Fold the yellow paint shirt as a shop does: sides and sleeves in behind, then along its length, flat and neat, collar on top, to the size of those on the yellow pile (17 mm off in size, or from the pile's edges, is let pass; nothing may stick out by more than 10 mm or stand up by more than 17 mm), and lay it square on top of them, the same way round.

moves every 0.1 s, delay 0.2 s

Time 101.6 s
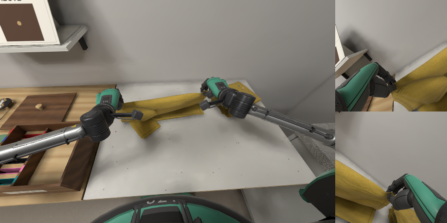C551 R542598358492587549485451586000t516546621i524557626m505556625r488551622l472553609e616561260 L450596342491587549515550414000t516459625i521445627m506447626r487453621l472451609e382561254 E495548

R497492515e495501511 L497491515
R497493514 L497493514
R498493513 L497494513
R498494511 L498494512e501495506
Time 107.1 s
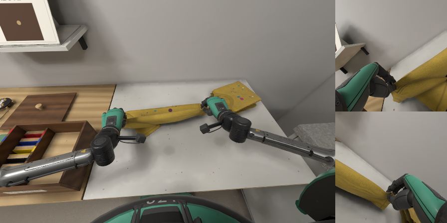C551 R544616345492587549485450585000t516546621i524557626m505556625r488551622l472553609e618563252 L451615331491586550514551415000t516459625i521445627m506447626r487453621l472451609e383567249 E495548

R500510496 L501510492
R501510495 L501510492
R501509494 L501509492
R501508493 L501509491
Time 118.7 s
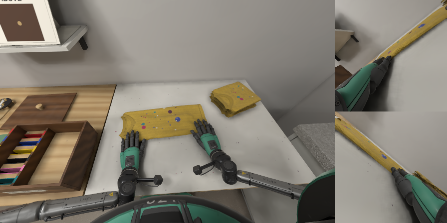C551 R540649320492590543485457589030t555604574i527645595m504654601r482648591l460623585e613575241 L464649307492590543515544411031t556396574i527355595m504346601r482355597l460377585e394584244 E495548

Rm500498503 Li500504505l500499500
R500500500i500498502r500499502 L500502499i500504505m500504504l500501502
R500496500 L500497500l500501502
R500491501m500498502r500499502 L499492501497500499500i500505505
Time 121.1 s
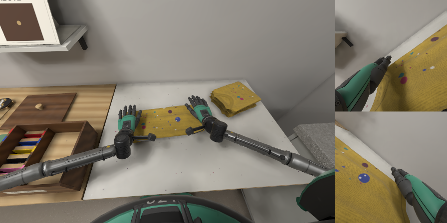C551 R535637352493591541484459590029t555604574i527644597m504653602r482645597l460623585e605579259 L457637340493591540516541410028t556396574i527357597m504350606r482355598l460377585e394577256 E495548

R499509509 L498509510m500497496
R499507507 L498507508
R499503504
L500501501
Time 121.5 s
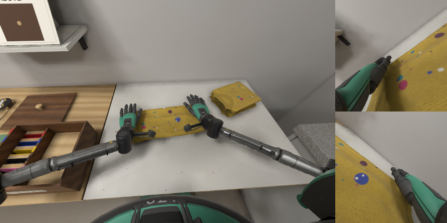C551 R534641357493591540484459590029t555604574i527644597m504653602r482645597l460623585e601582261 L456641345493591540516541410027t556396574i527357597m504351608r482355598l460377585e396578258 E495548

hold
hold
R500501499
R500503500 L500502499
R500504500 L500504499
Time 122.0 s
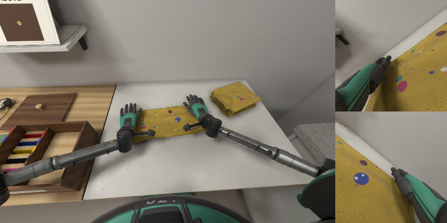C551 R534641358493591541484459590029t555604574i527644597m504653602r482645597l460623585e601582261 L456642346493591540516541410028t556396574i527357597m504350606r482355598l460377585e396578258 E495548

R500505500 L500506499
R500505499 L500505500
R500505499 L500505500
R500505499 L500505500
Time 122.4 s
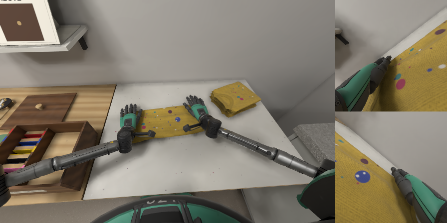C551 R534643358493591541484459590029t555604574i527644597m504653602r482645597l460623585e600583260 L456643346493591540516541410028t556396574i527357597m504350606r482355598l460377585e397579258 E495548

R500505499 L500505499
R500505500 L500505499
R500505500 L500505499
R500505499 L500505500
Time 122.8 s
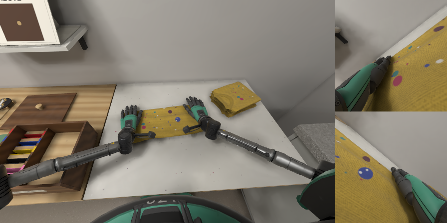C551 R534645357493591541484459590029t555604574i527644597m504653602r482645597l460623585e599584260 L456645346493591540516541410028t556396574i527357597m504350606r482355598l460377585e398580258 E495548

R500505499 L500504500
R500505500 L500504499
R500504500 L500505499m500497496
R500504500 L500506500m500497496
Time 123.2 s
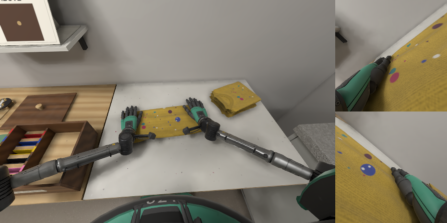C551 R534648357493591541484459590029t555604574i527644597m504653602r482645597l460623585e598585260 L456647346493591540516541410028t556396574i527357597m504349605r482355598l460377585e398581257 E495548

R500505500 L500505500m500498496
R500506500 Lm500498497
R500506500 Lt500500501m500499497
R501506499 L500504500m500499496
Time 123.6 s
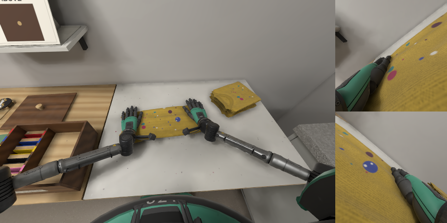C551 R534649358493591541484459590029t555604574i527644597m504653602r482645597l460623585e598586260 L456648346493591541516542410029t555396574i527357597m504347603r482355598l460377585e399581258 E495548

hold
L499504500
Rt500499502 Lt501501502m500500501
Lm500502504
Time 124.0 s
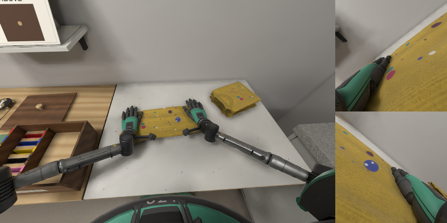C551 R534650358492591541485458589029t555605573i527644596m504654601r482645597l460623585e597586259 L457648346494591541516541410029t556395574i527357597m504346600r482355597l460377585e399581258 E495548

R501503500m500499501 L499502500t501502502
R501498500t500499503 L499498500499501501500m500501502
R500492499499500499500 L499493501498501501500t500501502
R500485499498500499500t500499502 L500487501498501501500m501500500
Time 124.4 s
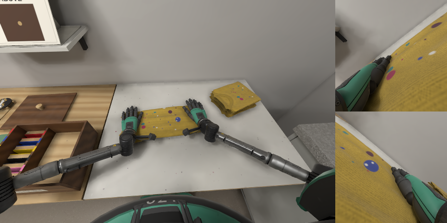C551 R534650358492591541485458590029t555604573i527644596m505654602r482645597l460623585e598586259 L456648346494591541516541410029t556396574i527357597m504347602r482355597l460377585e399581258 E495548

R500480499498499499500t501499501 L500481501m500500499
R501476499498498499500t501500499 L500478501498502500500t499499499
R500474498497497499500t500501499 L500476502498503500500
R500473498496497499500 L501475503497503500500t501500499
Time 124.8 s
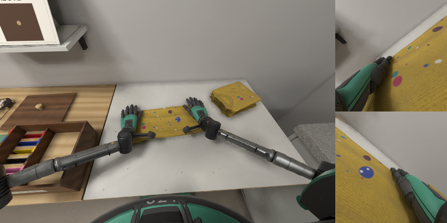C551 R534644357493592539484461590030t556603576i527644597m504653602r482645597l460623585e601582260 L456643346493592539514539409030t556397576i527357597m504347602r482355597l460377585e396578257 E495548

R499473497496497499500t499501499 L501475502496503500500t500500499e490485505
R499472495496495499500t500500499 L502473503495505499500
R498473493495494499500 L502473503495506499500
R498474492494493499500t499500500 L503475503495507499500
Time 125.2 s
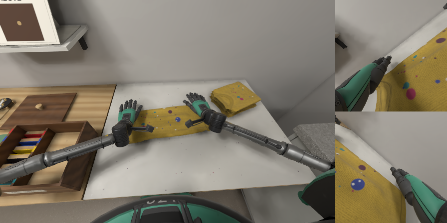C551 R534631355493594533478466591029t556604574i527644597m504653602r482645597l460623585e606575263 L457631346496594534509534406030t556396574i527357597m504347602r482355597l460377585e392573259 E495548

R497475491494492499500t499500500 L504476502494508500500
R496477490494491498500e511477507 L505477503493509500500
R496480490494491498500 L504479503493509500500
R497482491494491498500t501500500 L504482503494508500500
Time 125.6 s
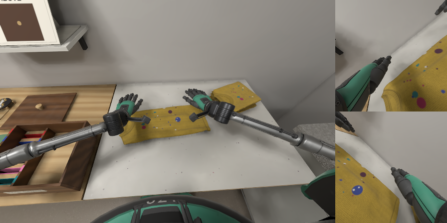C551 R533622352492596526469473591029t555604574i527644597m504653602r482645597l460623585e611566265 L458622347499596527500527404030t556396574i527357597m504347602r482355597l460377585e389567261 E495548

R497484491495492498500 L504484503495508500500
R497487492495493498500 L504487502495507500500
R497491493496495499500 L502491502496505500500
L501495501
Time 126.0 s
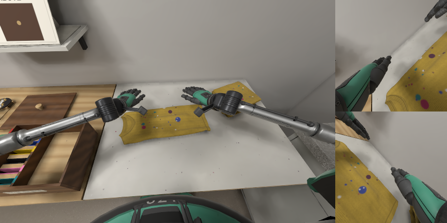C551 R531615348492598518457481588030t556604574i527644597m505653602r482645597l460623585e613560267 L460615348502598519489519403030t556396574i527357597m504347602r482355597l460377585e388562263 E495548

hold
hold
R500499500
hold
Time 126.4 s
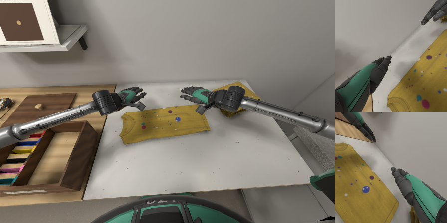C551 R531614346492599515454483587029t556604574i527644597m504653602r482645597l460623585e614559267 L461613348502599516486517402030t556396574i527357597m504347602r482355597l460377585e388561264 E495548

hold
Lt505503502i500502503m500501501
Lt521524515i498511511m500508508r501503504l501501501
Lt519553534i496520518m500524518r502514513l503504505
Lt491579545i495528520m500535519r504525519l506507508
Lt446589535i497526516m500530514r504524516l509512512
Lt447563516i498517509m500520506r503520509l509515512
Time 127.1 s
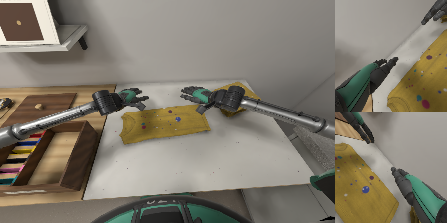C551 R531614346492599515454483587029t556604574i527644597m504653602r482645597l460623585e614559267 L461614348502599516486517402050t577433599i524372612m504364616r484364607l462379588e388561264 E495548

Lt465534500m500512502r501515505l505510508
Lt489514497l502506504
Lt492505498
Rt505497502i500497504m500499501
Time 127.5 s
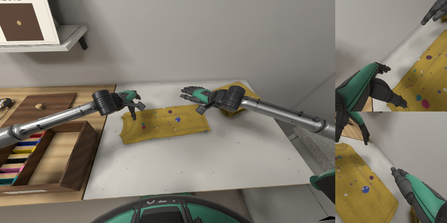C551 R531614346492599515454483587029t556604574i527644597m504653602r482645597l460623585e614559267 L461614348502599516486517402096t522509624i521395624m504392625r487391621l471394601e388561264 E495548

Rt520476515i498488512m500491508r501497504l500500501
Rt518447533i496479518m500476517r502490510l502497504 Ll501501501
Rt492421544i495472520m499471517r504473520l506491511
Rt447412534i497475515m499472513r504468520l510485514 Ll500499500
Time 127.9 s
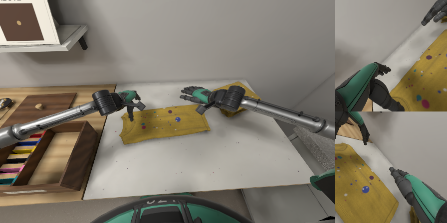C551 R531614346492599515454483587041t574580591i525632609m505642612r483641602l461622586e614559267 L461614348502599516486517402096t516512623i521396625m504394625r487393621l472396602e388561264 E495548

Rt444437517m500476507r503476512l508488510
Rt465468501i499492503r501488505l505494505
Rt489486497l502496503
Rt493494498l502497502
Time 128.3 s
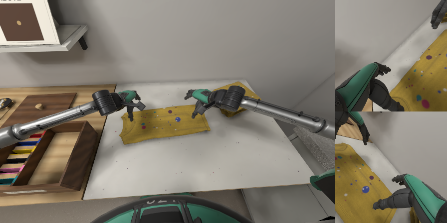C551 R531614346492599515454483587096t525497626i521608623m504610625r487610621l470608600e614559267 L461614348502599516486517402096t516512623i521396625m504394625r487393621l472396603e388561264 E495548

hold
hold
hold
hold
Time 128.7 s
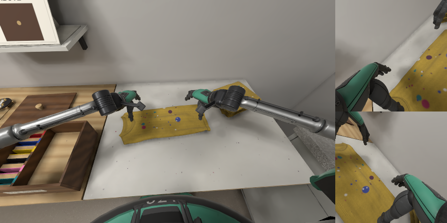C551 R531614346492599515454483587096t515488623i521606624m504606626r487607622l472605602e614559267 L461614348502599516486517402096t516512623i521396625m504394625r487393621l472396603e388561264 E495548

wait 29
R500499500500499499500t500508502i500491502m500496500r500496500l500497502 L501499500500501500500t499490502i500504501m500505501r500505500l500503502
R500499499t500514502i500485502m500491500r500490500l500493504 L501499501500502500500t499485502i500510501m500510501r500511500l500508504
R500499498500497500500t500515501i500485501m500489500r500489500l500492504 L502498501500503500500t500484501i500510500m500512500r500513500l500510505
R499498496500496500500t500510500i500489500m500489500r500489500l500492504 L502498501499504501500t500489500i500507499m500511500r500513500l500510504
R499497495500495499500t500508499i500496500m500488500r500489500l500492503 L503497501499505501500t500497499i500508499m500511499r500511500l500505502
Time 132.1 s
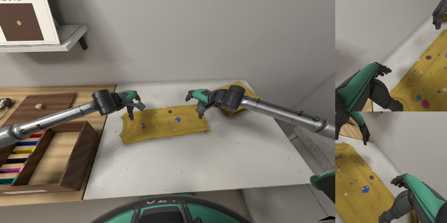C551 R531613346493599515453484587083t515499625i521594626m504600626r487600622l472600605e614559267 L461613349502599516484517403083t515500625i521404627m504401626r487402621l472403606e388561264 E495548

R498496494499494499500t500503500i500496500m500490500r500490500l500493503 L505497502499507501500t500496500i500504500m500505500r500506500l500504501e500493504
R498496493499492499500t500503500m500495500r500496500l500494501 L506497503499508500500i500504500m500505500r500504500l500503500
R497496493499490499500t500503500i500499500m500501500r500497500 L506495504499509500500t500496500i500501500m499500500
R496496492499489499500t500511500i500496500m500499500 L508496503499511501500t500489500i500505500m500502500
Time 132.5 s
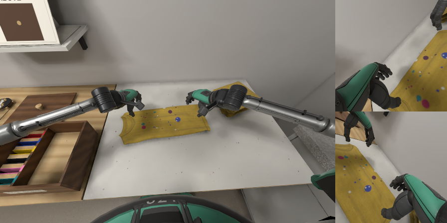C551 R530612344492599513446485583063t515508625i521586626m504586626r487586622l472590609e615557267 L463613349502599515476515404065t515492624i521412625m504412625r487414621l472412609e388559266 E495548

R496495491499488499500t500499500i500499500m500499500 L509495503499512501500t500499500i500501500m500501500
R495495490499487498500t500497500m500498500 L510495504499512501500t500503500i500501500m500502500
R494495490500487498500 L510495504499513501500
R492496489499486498500 L511495504499514501500
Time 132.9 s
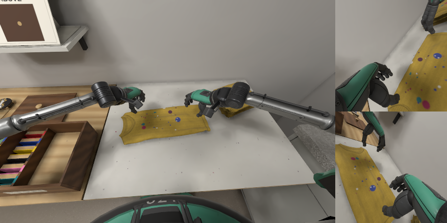C551 R528611340493599511432487572058t515510625i521583626m504585626r487585622l472587609e616554267 L467611351503599513459513410058t515488625i521415625m504415625r487415621l472413609e389557268 E495548

R491496489499485498500 L512495504499515501500
R490495489499484498500 L513496505498516501500
R489495489499484498500 L514496505498516501500
R488496489498484498500 L515496505498516501500
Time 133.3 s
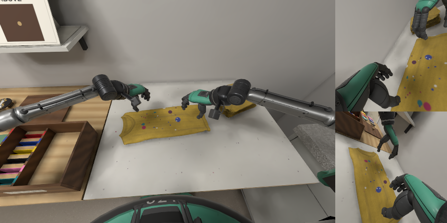C551 R525609336494599509419490558060t515509625i521584626m504584626r487585622l472587609e615553268 L471609352504599511443511418060t515490624i521415625m504415625r487415621l472413609e391555272 E495548

R487498489498484498500 L515497505499516502500
R486498490499484498500 L515497505499516502500
R485498490499484498500 L516498504498516501500
R484498491499485498500 L516498504498515501500e515497514
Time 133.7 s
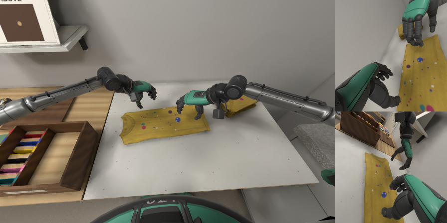C551 R520608331495600505408493538060t515509625i521584626m504584626r487585622l472587609e613555272 L477608354503600507426507433060t515490624i521415625m504415625r487415621l472413609e396554278 E495548

R484498491499485498500 L516499504499515501500
R484499491499486498500 L515499504499515501500
R484500492499486498500 L515499504499514501500
R484500493499487499500 L515499503499513502500
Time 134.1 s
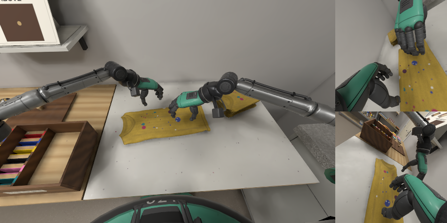C551 R514607327497600503402496517060t515509625i521584626m504584626r487585622l472587609e608557277 L484607356503600504413504451060t515490624i521415625m504415625r487415621l472413609e403553283 E495548

R485500494499488499500 L514500503499512502500
R486500494499489499500e488501513 L513500503499511501500
R487500495499490498500 L512500503499510501500
R489500495500491498500 L510501502499509501500
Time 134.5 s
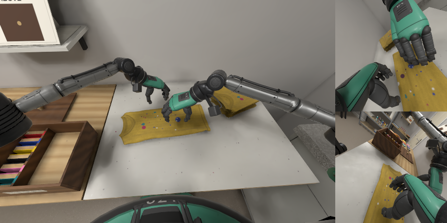C551 R507607324498600501400498498060t515509625i521584626m504584626r487585622l472587609e602558283 L490607357501600502405501469060t515490624i521415625m504415625r487415621l472413609e411554288 E495548

R489500496500493499500 L509500502499507500500
R492501497500494500500 L507501501499506500500
R493500497499495500500 L506500501500505500500
R495500498 L504500501500503501500
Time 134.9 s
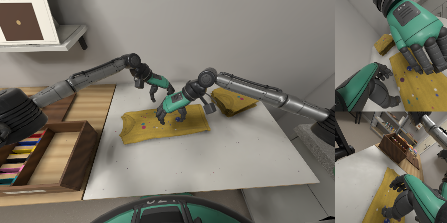C551 R503607323500600501401500488060t515509625i521584626m504584626r487585622l472587609e598559286 L494607358500600500402500479060t515490624i521415625m504415625r487415621l472413609e417554291 E495548

R497500499500498499500 L503500500500502501500
R499500500 L501500500
hold
hold
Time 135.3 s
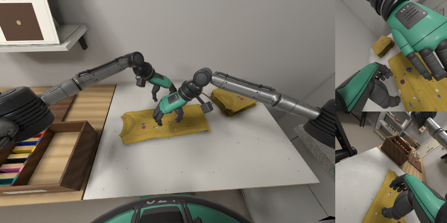C551 R502607322501600500401501483060t515509625i521584626m504584626r487585622l472587609e596559288 L495607358499600500401499484060t515490624i521415625m504415625r487415621l472413609e419554291 E495548

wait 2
R500501500e499505498 L500500500
Re499508497 L500501500e501508498
R500502499 L500502500e502512497
R500502499 Le502511498
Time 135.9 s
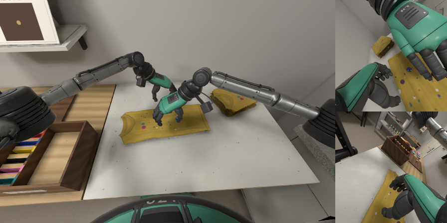C551 R501608322501600500401501483060t515509625i521584626m504584626r487585622l472587609e596561287 L495607358499600500401499484060t515490624i521415625m504415625r487415621l472413609e420555291 E495548

R500502500e499508498 L500501500
R500502500e498510498 L500502500e501509499
R500503500e499509498 L500503500e501511498
R500503500e499508499 L500504499e502511498
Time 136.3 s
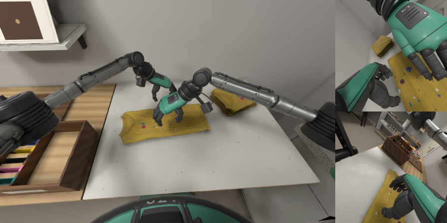C551 R502608322501600500401501483060t515509625i521584626m504584626r487585622l472587609e596563286 L495607358499600500401499484060t515490624i521415625m504415625r487415621l472413609e420558290 E495548

R500503500e499508499 L500503500e501509499
R500504499e499508499 L500504500e501510499
R500505499e500509499 L500504500e501510499
R500504500e499509499 L500504500e501510499
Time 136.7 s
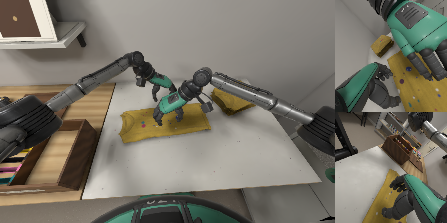C551 R502608322501600500401501483060t515509625i521584626m504584626r487585622l472587609e595565285 L495607357499600500401499484060t515490624i521415625m504415625r487415621l472413609e421561289 E495548

R500505500e499509499 L500504500e501510499
R500505500e499509499 L500505500e501510499
R500504500e499509500 L500505500e501510499
R500505500e499509500 L500505500e501511499
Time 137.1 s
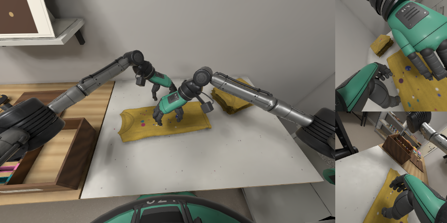C552 R502608321501600500401501483060t515509625i521584626m504584626r487585622l472587609e595566284 L495607356499600500401499483060t515490624i521415625m504415625r487415621l472413609e421563288 E495548

R500505500e499509500 L501505500e501511499
R500505500e499509499 L500505500e501510499
R500505500e499509499 L500505500e501510499
R500505499e499509500 L500505500e500510500
